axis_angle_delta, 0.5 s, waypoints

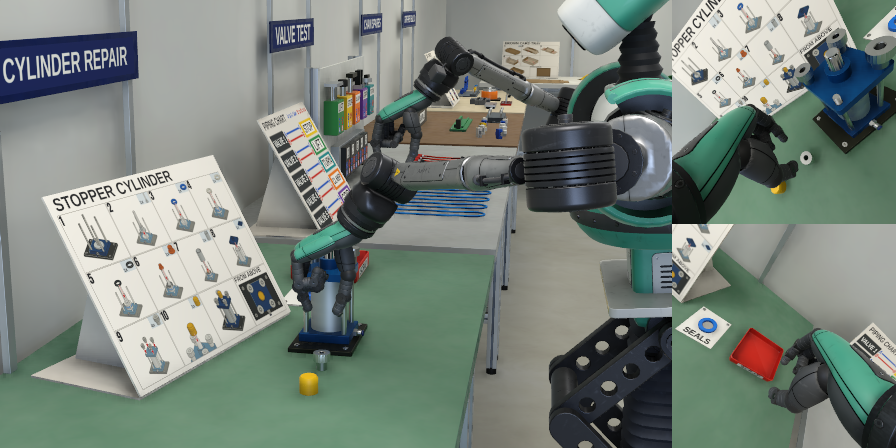R 447 -288 231, 0 0 -100, 100 -1 0, 23, tips 15 20 124, 15 73 125, 6 44 75, -10 40 66, -22 39 60. L 474 226 98, 1 0 -100, -98 19 -1, 18, tips 15 -24 124, 15 -70 125, 6 -43 74, -10 -40 65, -22 -40 58. Base. Camera 178 1563 525, 20 -96 -22, -98 -20 0

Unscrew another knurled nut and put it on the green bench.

right position: 0.0 0.0 0.0; gripper: 2.3; thumb: 0.0 0.0 0.0; index: 0.0 -0.1 0.0; middle: 0.1 0.0 0.0; ring: 0.0 0.0 0.0; little: 0.0 0.0 0.0
left position: 1.5 -4.9 6.4; rotation: 0.01 0.01 -1.00 52.6; gripper: 1.8; thumb: 0.0 0.0 0.0; index: 0.0 0.0 0.0; middle: -0.1 0.0 -0.1; ring: 0.0 0.0 0.1; little: 0.1 0.1 0.1
base: 0.0 0.0 0.0
